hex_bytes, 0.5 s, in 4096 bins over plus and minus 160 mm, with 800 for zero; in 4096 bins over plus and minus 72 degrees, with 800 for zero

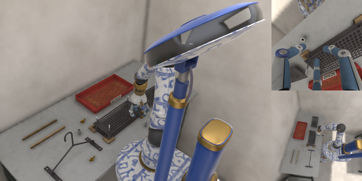R 81 1027 1109, -1 100 0, -96 -1 28, 51, tips 0 -42 147, 25 14 147, -25 15 147. Base. Camera 1130, 4 61 79, 100 -7 0

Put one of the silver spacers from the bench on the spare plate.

7CF6119698037F5AA6EC88008F87C273A78F79B8D178279B800800800
